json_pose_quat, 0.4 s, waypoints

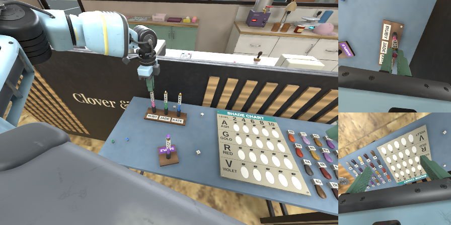R 399 -280 1179, 0 0 -100, 0 100 0, 110. L 564 296 1033, 0 0 -100, 99 16 0, 12. Base. Head 22 47. Camera 146 30 1386, 63 26 -73, 38 -92 0
{"right": {"position": [0.399, -0.280, 1.179], "rotation": [0.002, 0.001, 1.000, -0.002], "gripper": 0.110}, "left": {"position": [0.564, 0.296, 1.033], "rotation": [0.002, 0.646, 0.763, 0.000], "gripper": 0.012}, "base": [0.000, 0.000, 0.000], "head": [0.392, 0.825]}

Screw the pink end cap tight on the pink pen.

{"right": {"position": [0.399, -0.280, 1.180]}, "left": {"position": [0.564, 0.295, 1.033], "rotation": [0.002, 0.912, 0.410, -0.001], "gripper": 0.009}}
